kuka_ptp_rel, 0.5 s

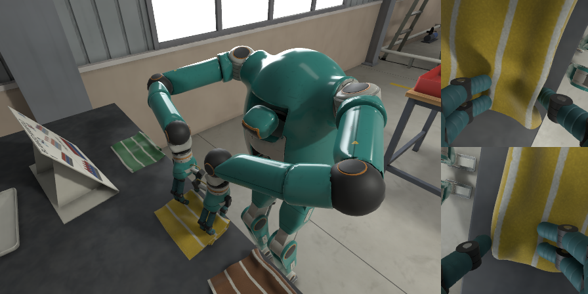R joints 83 41 -74 104 82 -81 62, 415 -41 882, 0 9 -100, 95 30 3, 45, tips 0 -32 146, 12 31 147, -12 31 147. L joints 89 54 -86 113 -95 70 -84, 409 103 881, 4 -8 -100, -95 -30 -1, 45, tips 0 31 146, 12 -31 147, -12 -31 147. Torso joints 479. Base. Camera 667 527 1513, -45 -67 -59, -81 58 -4

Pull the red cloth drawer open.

R: PTP_REL {A1 2.97, A2 2.57, A3 3.05, A4 2.61, A5 3.53, A6 -3.47, A7 3.84}
R: GRIP(44.8)
L: PTP_REL {A1 3.69, A2 2.69, A3 2.48, A4 1.83, A5 4.49, A6 3.93, A7 -3.54}
L: GRIP(45.0)
